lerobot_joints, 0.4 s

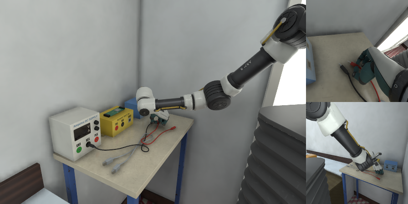R joints 15 36 63 9 -111 166, 281 -605 6, 4 -31 -95, -100 -3 -3, 0, tips 18 34 107, 19 56 108, 7 43 65, -10 40 58, -21 40 53. Torso joints 378. Camera 545 250 442, -24 -91 -33, -97 24 4
{"j1.pos": 14.7, "j2.pos": 35.6, "j3.pos": 63.1, "j4.pos": 8.6, "j5.pos": -111.0, "j6.pos": 166.0, "grip.pos": 0, "thumb_x.pos": 18.0, "thumb_y.pos": 34.1, "thumb_z.pos": 106.5, "index_x.pos": 18.6, "index_y.pos": 55.7, "index_z.pos": 107.9, "middle_x.pos": 6.6, "middle_y.pos": 43.3, "middle_z.pos": 65.3, "ring_x.pos": -9.5, "ring_y.pos": 40.0, "ring_z.pos": 58.0, "little_x.pos": -21.2, "little_y.pos": 40.2, "little_z.pos": 52.9, "t1.pos": 377.9}

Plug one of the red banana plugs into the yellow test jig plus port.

{"j1.pos": 5.4, "j2.pos": 38.3, "j3.pos": 80.8, "j4.pos": 10.1, "j5.pos": -110.6, "j6.pos": 158.1, "grip.pos": 0, "thumb_x.pos": 19.4, "thumb_y.pos": 42.4, "thumb_z.pos": 101.6, "index_x.pos": 20.3, "index_y.pos": 47.8, "index_z.pos": 102.9, "middle_x.pos": 6.6, "middle_y.pos": 45.3, "middle_z.pos": 62.6, "ring_x.pos": -10.5, "ring_y.pos": 42.7, "ring_z.pos": 55.7, "little_x.pos": -21.1, "little_y.pos": 41.1, "little_z.pos": 51.4, "t1.pos": 377.9}
